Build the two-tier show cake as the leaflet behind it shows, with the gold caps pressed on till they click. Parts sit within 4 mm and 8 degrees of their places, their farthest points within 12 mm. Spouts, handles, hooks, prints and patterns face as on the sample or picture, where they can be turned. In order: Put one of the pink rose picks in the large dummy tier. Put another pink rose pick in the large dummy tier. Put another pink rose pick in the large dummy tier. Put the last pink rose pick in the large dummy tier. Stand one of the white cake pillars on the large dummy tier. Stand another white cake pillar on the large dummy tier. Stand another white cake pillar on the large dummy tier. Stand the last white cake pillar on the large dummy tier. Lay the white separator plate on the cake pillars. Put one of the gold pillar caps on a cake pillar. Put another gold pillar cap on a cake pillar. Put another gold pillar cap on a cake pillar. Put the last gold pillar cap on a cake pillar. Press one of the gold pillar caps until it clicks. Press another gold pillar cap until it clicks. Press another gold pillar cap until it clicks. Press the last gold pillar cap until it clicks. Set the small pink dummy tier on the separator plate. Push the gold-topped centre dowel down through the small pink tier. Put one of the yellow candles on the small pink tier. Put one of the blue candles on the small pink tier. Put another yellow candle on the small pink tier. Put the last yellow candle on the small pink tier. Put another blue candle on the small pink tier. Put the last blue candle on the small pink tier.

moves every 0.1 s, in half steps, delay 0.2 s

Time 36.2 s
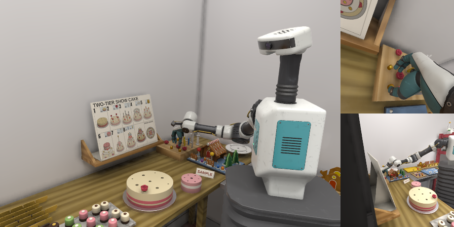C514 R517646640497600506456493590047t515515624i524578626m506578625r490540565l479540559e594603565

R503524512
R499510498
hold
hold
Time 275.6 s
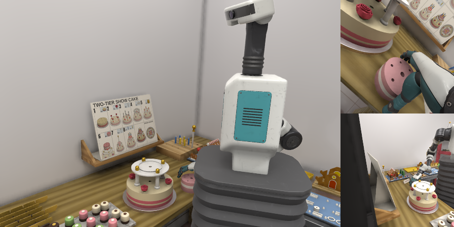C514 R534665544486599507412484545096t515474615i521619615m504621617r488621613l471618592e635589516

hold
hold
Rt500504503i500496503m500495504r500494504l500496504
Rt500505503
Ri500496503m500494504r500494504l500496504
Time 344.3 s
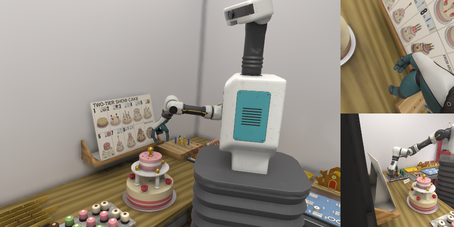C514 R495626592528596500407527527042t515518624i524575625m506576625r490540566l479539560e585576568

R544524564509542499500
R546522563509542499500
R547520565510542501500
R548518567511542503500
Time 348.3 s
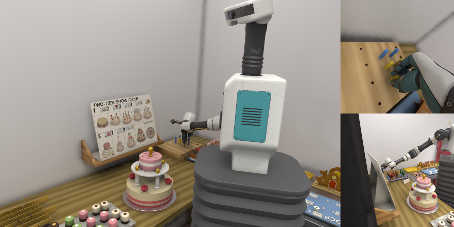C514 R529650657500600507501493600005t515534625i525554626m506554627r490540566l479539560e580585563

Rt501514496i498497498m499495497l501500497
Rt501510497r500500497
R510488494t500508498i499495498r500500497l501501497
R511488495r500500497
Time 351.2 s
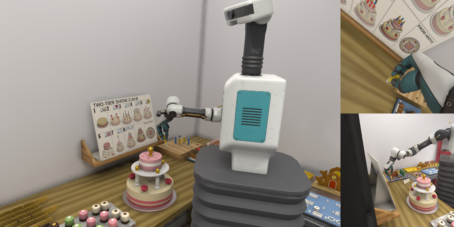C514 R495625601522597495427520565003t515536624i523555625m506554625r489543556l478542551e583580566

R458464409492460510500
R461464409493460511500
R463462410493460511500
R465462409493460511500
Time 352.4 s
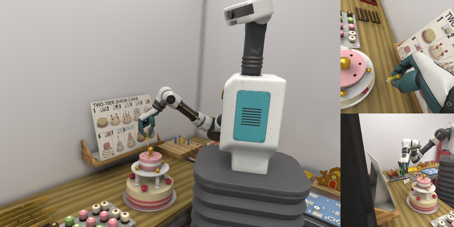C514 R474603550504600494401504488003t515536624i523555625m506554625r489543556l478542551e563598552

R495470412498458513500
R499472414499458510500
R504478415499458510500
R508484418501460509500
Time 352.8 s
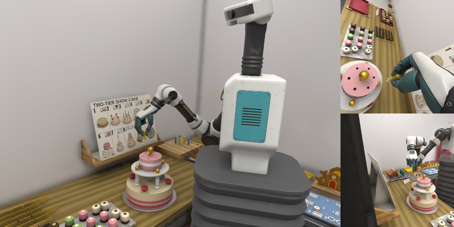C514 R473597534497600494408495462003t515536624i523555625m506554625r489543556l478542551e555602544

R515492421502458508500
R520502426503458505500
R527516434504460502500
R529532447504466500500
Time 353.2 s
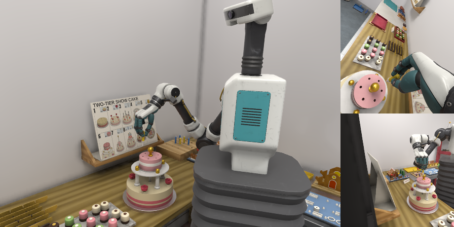C514 R475594522494600493419491442003t515536624i523555625m506554625r489543556l478542551e550606538

R523542465505476497500
R514540480
hold
R499510491
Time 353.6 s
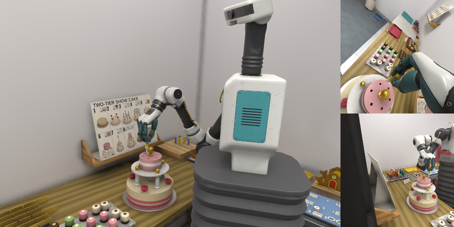C514 R480598513494600494434492425003t515536624i523555625m506554625r489543556l478542551e550610529

hold
R498502492
R498504492502498499500
R499512494
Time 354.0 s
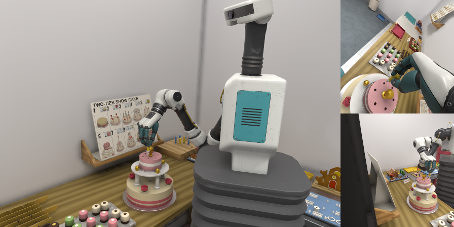C514 R481601513495600495435493424003t515536624i523555625m506554625r489543556l478542551e551611527

R500522493503498498500
R500520493
hold
hold
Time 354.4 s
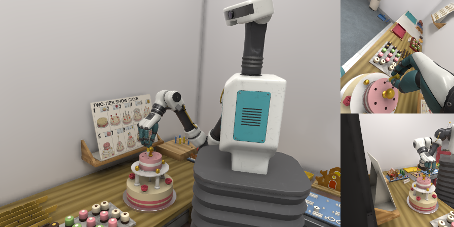C514 R481602513496600495436494424003t515536624i523555625m506554625r489543556l478542551e552612527

hold
R498504492
R498506492503500501500
R498512492
R498516492
R498524492
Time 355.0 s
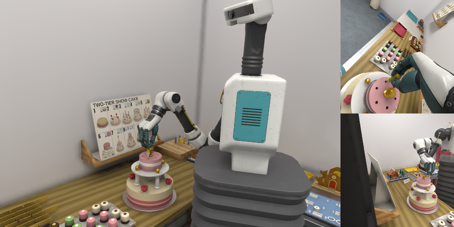C514 R481604513496600496435495424003t515536624i523555625m506554625r489543556l478542551e552613525

R500530493
R500530493
R500528493t499511496i499493497m500495498
R498520492
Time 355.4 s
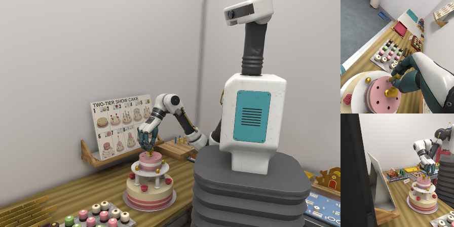C514 R481607513496600497435495424003t515536624i523554625m506554625r489543556l478542551e553614523

hold
R499508494i498494498
hold
hold
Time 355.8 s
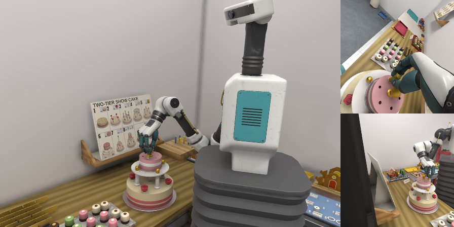C514 R481610513496600497435495424002t515537624i524554625m506554625r489543556l478542551e555615522

R499506494t500505499i499497499m500497499
R499502494t500499500i500499500m500499500
Rt500498500i500502500m500502500
Rt500496500i500504500m500504500
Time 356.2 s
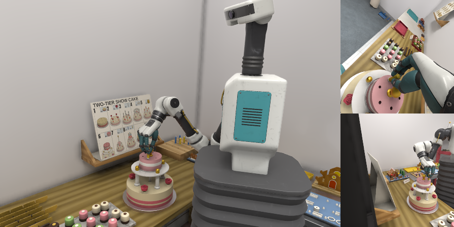C514 R481610513496600497435495424003t515536624i524555625m506554625r489543556l478542551e555615522

R499504491500500500500
R499502491t500498500
hold
R499488491t500491500i501510500m500511500r500500503l501498502
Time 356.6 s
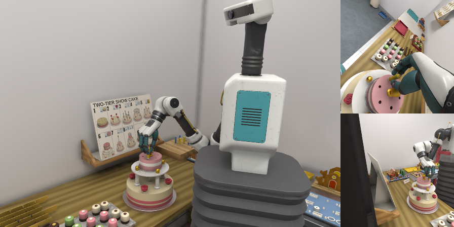C514 R481610513497600497435495424010t515533624i524558625m506558625r489543556l478542551e555615522

R498468492i500510500r500499504l500499503
R495448503502504499500i500509500m500510500r500498507l501498506
R491440527505514497500t500498500l500499503
R489454551507526493500r500501504l501498503
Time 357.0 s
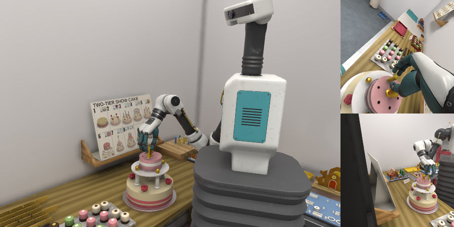C514 R481604514496600497435495424028t515525624i524568625m506568625r490541560l478541554e552613525

R490478567508534490500i500501500r500500502l501499503
R493502577506538487500r500500502
R497516579506538487500r500499502
R500524580505538485500l500500501
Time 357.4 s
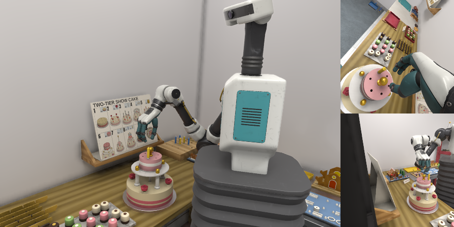C514 R479599527502600501421502439030t515525624i524569625m506570625r490541564l479539558e552605539

R503528578505538485500
R506532578505540485500
R510536578506540487500
R514538580506540487500
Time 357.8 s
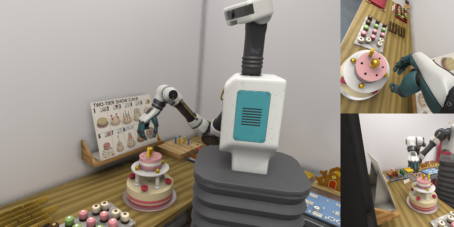C514 R480603543512599502409512461030t515525624i524569625m506570625r490541566l479539559e560599550

R517540581508538486500
R520542582506540487500
R523544580506540487500
R529544581506540487500
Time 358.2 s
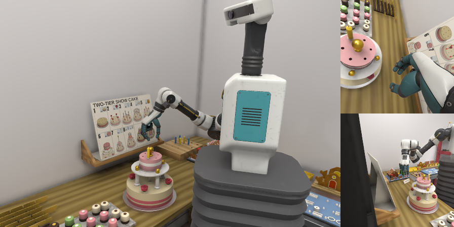C514 R483610559521598501403521486030t515525624i524569625m506570625r490541566l479539559e568593557

R532544583507540489500
R535544584507540489500
R538544585508540490500
R541542585508540490500
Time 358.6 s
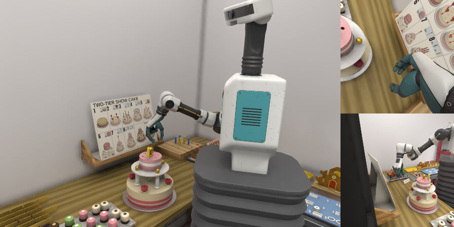C514 R489619575529596498405529513030t515525624i524569625m506570625r490541566l479539559e575587562

R545540588509540492500
R549540587510540494500
R554538589511540495500
R557534589512540497500
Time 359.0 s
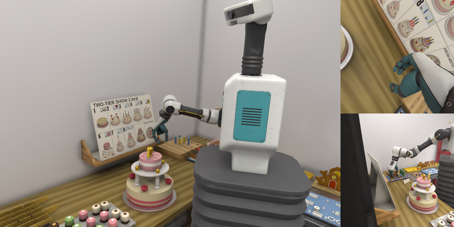C514 R496627592533594494414533539030t515525624i524569625m506570625r490541566l479539559e580582565

R558530591513540499500
R561528592514540501500
R563526591513540502500
R565522591514540503500
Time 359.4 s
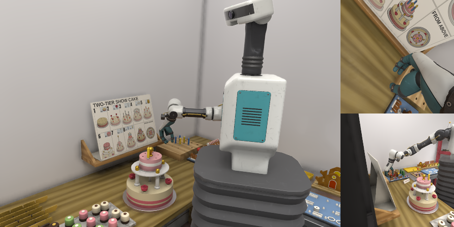C514 R504632608533594493425531559030t515525624i524569625m506570625r490541566l479539559e584577568

R567518593516540507500
R567512590517540508500
R570506591516538511500
R569500589517538513500
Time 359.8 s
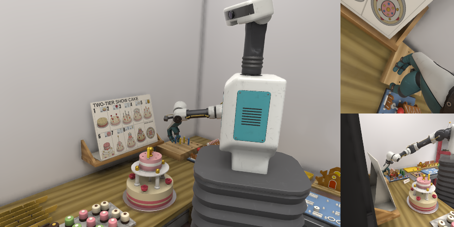C514 R514637626529596492443523579030t515525624i524569625m506570625r490541566l479539559e587572569

R569496589519536516500
R568492585519536519500
R570488584520534521500
R569486577518532522500
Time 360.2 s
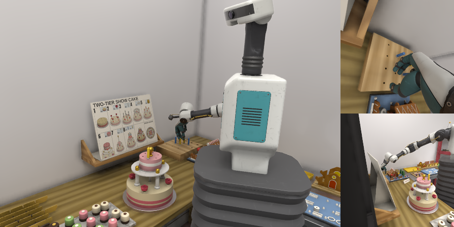C514 R526639647517599497465509593030t515525624i524569625m506570625r490541566l479539559e589568571

R567486571519530523500
R559494558517526520500
R546508537514518515500
R529514513510510508500
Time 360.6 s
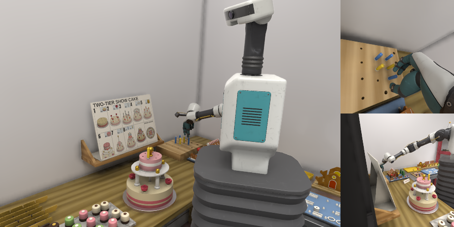C514 R535639663503600505483496598030t515525624i524570625m506570625r490541566l479539559e589569570

hold
hold
hold
hold
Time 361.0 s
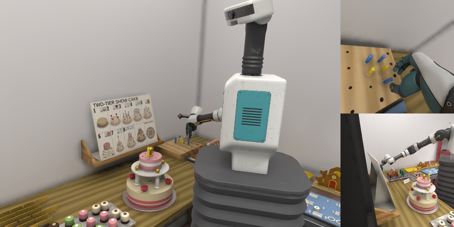C514 R537642666500600508487492599030t515525624i524570625m506570625r490541566l479539559e587574569

R512506488t500504500i500495500m500495500
R510524487
R507532484501500502500i500495500m500495500
R507520484t500503500i500495500m500495500
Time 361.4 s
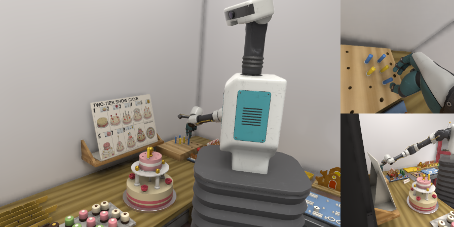C514 R537645666500600508487492599024t515527624i524566625m506566625r490541566l479539559e585577567

R508504486t500503500i500495500m500495500
Ri500495500m500495500
Rt500503500i500495500m500495500
Rt500503500i500495500m500495500
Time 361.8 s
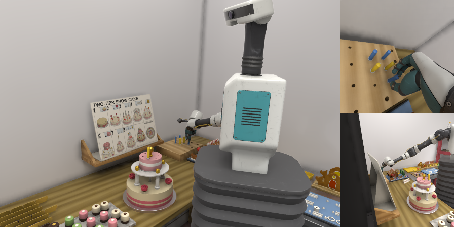C514 R537649666499600508487492599016t515530624i524561625m506561625r490541566l479539559e582581566

Rt500503500i500495500m500495500
Rt500504500i500495500m500495500
Ri500494500m500495500
Rt500501500i499499500m500499499
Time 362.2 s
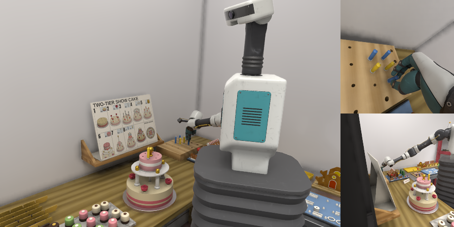C514 R537649666499600508487492599007t515533624i524555626m506555626r490541566l479539559e582581566

Rt500505499i499498499m500497498r500500499l500501499
Rt501509497i499498498m500496497r500500497l501500497
Rm500496498l501501497
R512488485t501510497i499495498m500494498r500500497
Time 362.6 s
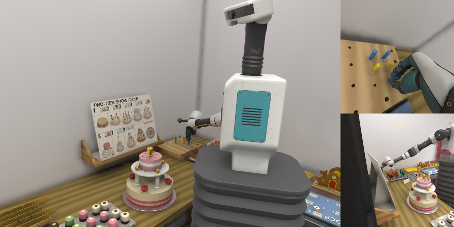C514 R537649666499600508487492599004t515534624i524553625m506554625r490541565l478539558e582581566

Rt500509498r500500497l501501498
Rt500508498l500500498
Ri499496499r500500497l500500498
hold
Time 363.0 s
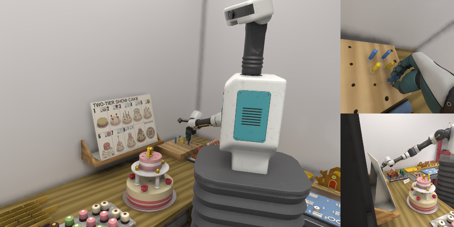C514 R537649666499600508487492599004t516535624i524553625m507554626r490541561l479540555e583580566

Rt500509497r500501497l500501498
R512478488
R512460488
R507440484501500497500r500501498l500501498
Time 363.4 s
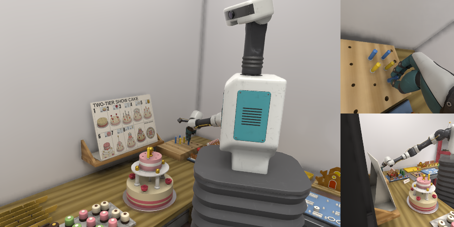C514 R537649666499600508487492599004t516535624i524553625m507554626r490541559l478540553e583580566

R497428472498496492500
R477430451493488485500
R459442429489480479500t500510497m499494497r500501499
R447454413487474475500t500512496i499495498m499493496
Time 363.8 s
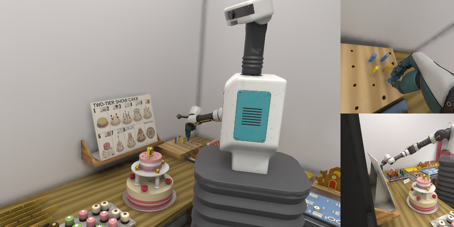C514 R534639662504600506483495598004t516535624i524553625m507554626r490542556l478542551e589571570

R442460406487472475500t500513496
R444460405488468477500
R446460404487466480500
R447458403488464481500
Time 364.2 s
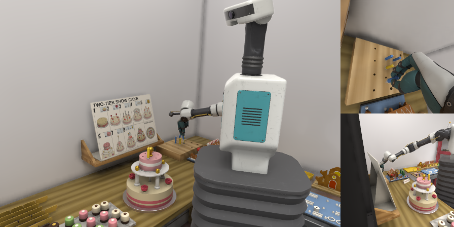C514 R522633646520598500465507594003t516535624i524552625m507554625r490543556l478542551e588568571

R447458403489464486500
R446460401488462488500
R449462402489460493500
R450464404490460495500t500510497i498497499
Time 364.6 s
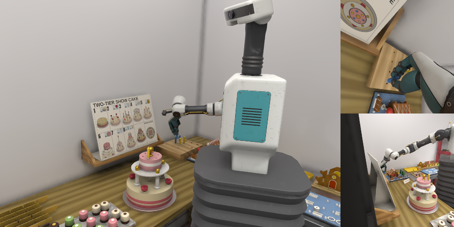C514 R511626628531595499445519582002t516535624i524552625m507554626r490543556l478542551e585571570

R453466404491460496500t500512496i498496498
R451468406490460499500t500510497i499497499m499493497
R450470404488458500500t499508497m499494497
R453472404488458503500t499509497
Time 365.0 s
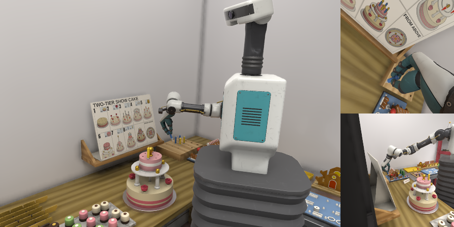C514 R501620611534594501427525563003t516535624i524553625m506554626r490543556l478542551e581576569

R455472403489458505500t499508498
R458472406490460506500i499497499
R458474406491460508500
R460476405489460509500
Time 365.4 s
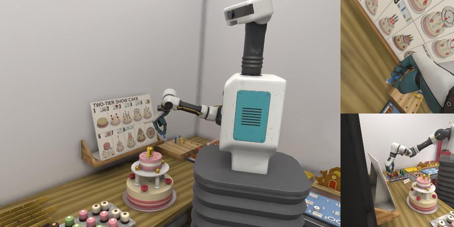C514 R492615596531595503413527542003t515535624i524552625m506554625r490543556l478542551e577581566

R462476404490460511500
R465474404490460511500
R466474403490460511500
R468476402490460511500
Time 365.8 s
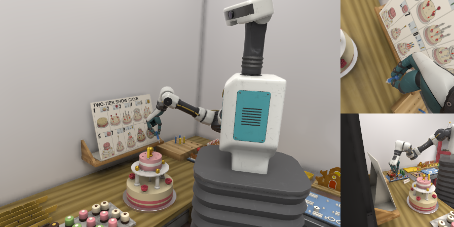C514 R484610576523597505403523513003t515535624i524553625m506554625r490543556l478542551e569589561

R471476400490460513500
R473476399491462515500
R478476399491462515500
R479476398492460514500t499510497
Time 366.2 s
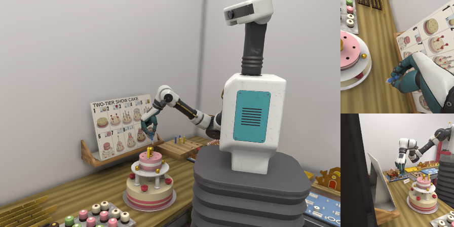C514 R478605559514599504402514486003t515535624i524552625m506554625r490543556l478542551e563595555

R482476398492460514500
R486478401492460514500
R490480400492460514500
R496484402492460514500
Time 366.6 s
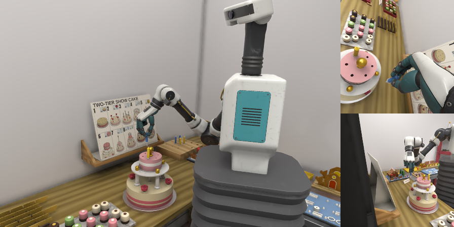C514 R474600540504600501408504461003t515535624i524553625m506554625r490543556l478542551e555602546

R500490401492462514500
R501502415495466510500
R502518435495476508500
R501524460498486504500
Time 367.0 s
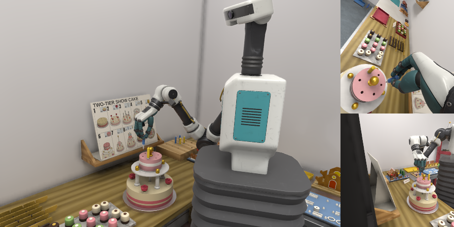C514 R474598523495600496420494440003t515535624i524553625m506554625r490543556l478542551e550607535

R502518480
hold
hold
R499502494
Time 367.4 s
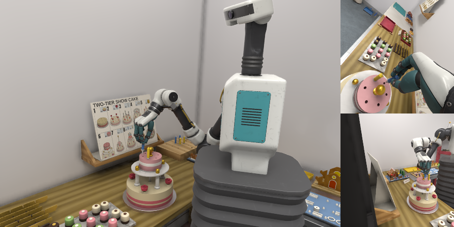C514 R475601519494600495424492435003t515535624i524553625m506554625r490543556l478542551e551610530

hold
R498506492502498496500
R496510490502498492500
R495510489
R496506490502500496500
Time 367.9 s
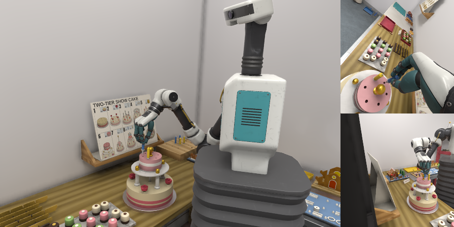C514 R475601519494600495424492435003t515535624i524553625m506554625r490543556l478542551e550610530

hold
hold
hold
hold
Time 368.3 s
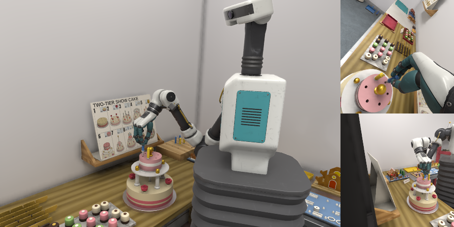C514 R474602519498600496424495435003t515535624i524553625m506554625r490543556l478542551e548611527

R498506492
R496512490
R499518491
R500524493
R500530493
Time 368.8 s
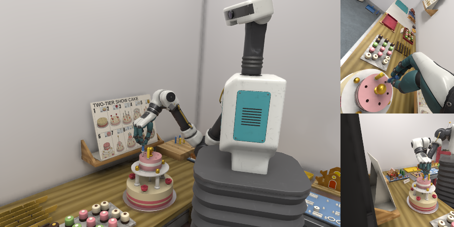C514 R474603519498600496424495435003t515535624i524553625m506554625r490543556l478542551e548611525

R499530494
R499528494t499511496
R499518494t499512496i499496499m500493497
hold
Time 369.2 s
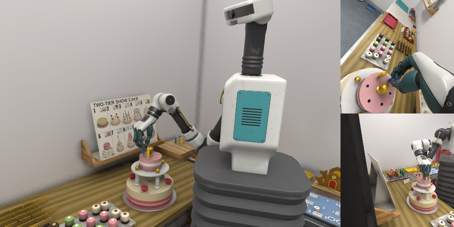C514 R474607519497600496424495435003t515535624i524552625m506554625r490543556l478542551e550612524

Ri499496498
hold
Rm500492496
Rt499506498i499498499m500496498
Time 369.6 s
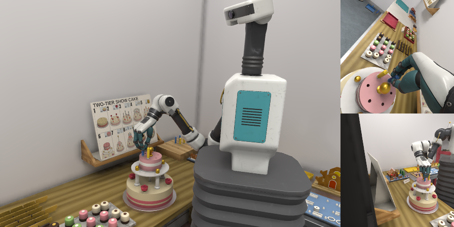C514 R474608519497600496424495435002t515536624i524552625m506554626r490543556l478542551e551613524

R500502493t499500500i500500501m499500500
R500500493t500498500i500502500m500502500
Rt500496500i500504500m500504500
Rt500496500i500505500m500504500
hold
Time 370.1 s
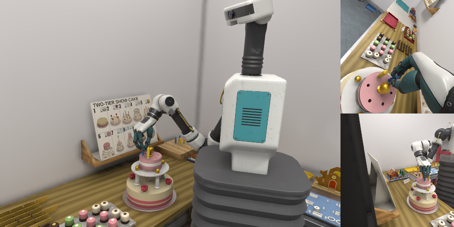C514 R474608519498600496424496435006t515534624i524555625m506556626r490543556l478542551e551613524

Rt500501500i500505500m500504500r500499501l500499501
Rt500501500r500497503
Rr500498506l500499504
R498504492r500499504
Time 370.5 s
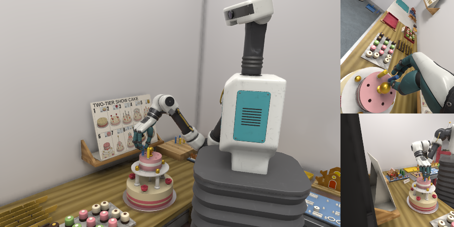C514 R474608519498600496424495435013t515532624i524559626m506560626r490542556l478541551e551613524

R495504491r500500503l501499506
Ri499500500r500500502l501500503
R498502492r500500502l500500503
Rr500500502l500500502
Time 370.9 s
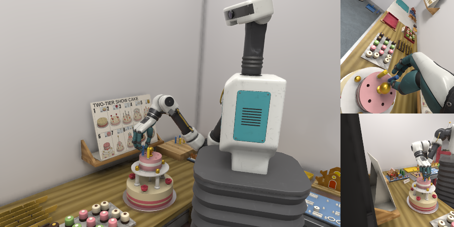C514 R474608519498600496424495435014t515532624i524561626m506562626r490540561l478540556e551613523

Rr500500502
R499498494t500494500i500506500m500506500r500500502
R499478494t500492500i500508500m500508500r500500502
R499458498502502499500l501499501
R496450521504512495500
